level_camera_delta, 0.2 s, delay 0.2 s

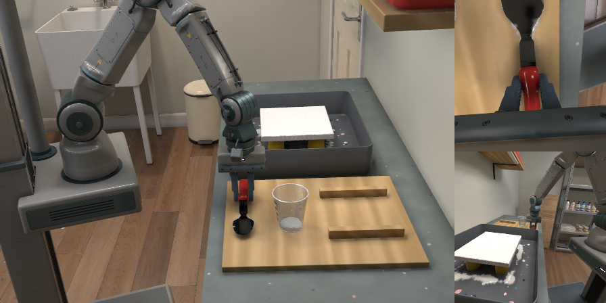R -1 701 1125, 0 100 -8, -100 0 4, 25. Base. Camera 734, -3 46 89, 100 6 0

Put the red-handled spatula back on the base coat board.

R500500500500500500531 B500500500
